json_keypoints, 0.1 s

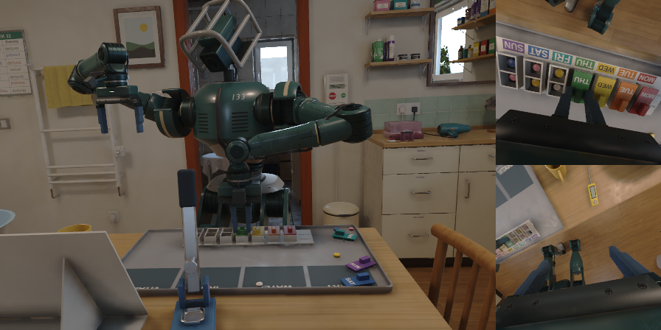R 351 -224 1111, 0 0 -100, 0 -100 0, 110. L 387 140 845, 0 0 -100, -24 97 0, 24. Base. Camera 1239 435 1191, -94 -30 -19, -29 95 -5
{"right": {"points": [351.4, -223.8, 1231.3, 351.4, -158.7, 1111.3, 351.4, -288.7, 1111.2]}, "left": {"points": [387.0, 139.9, 965.1, 381.8, 161.3, 845.1, 392.2, 118.8, 845.1]}, "base": [0.0, 0.0, 0.000]}

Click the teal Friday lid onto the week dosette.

{"right": {"points": [351.4, -223.7, 1231.4, 351.4, -158.7, 1111.4, 351.4, -288.7, 1111.4]}, "left": {"points": [385.9, 143.4, 975.1, 381.8, 165.0, 855.1, 390.0, 122.0, 855.1]}, "base": [-0.2, 0.1, 0.000]}
